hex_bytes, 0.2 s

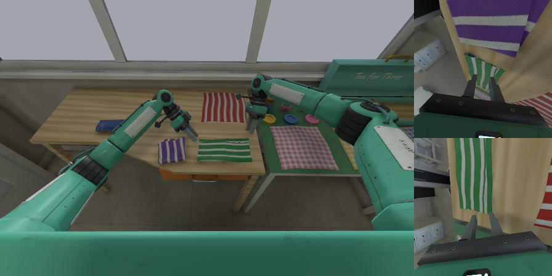R 202 591 507, -16 86 -49, -18 46 87, 29. L -56 588 463, 60 72 -35, 10 38 92, 29. Base. Head 0 52. Camera 1394, 0 79 61, 100 0 0

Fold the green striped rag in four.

82F8227AB78D7B369ABC17CC79F7F47AD91891FBD1800800800800800
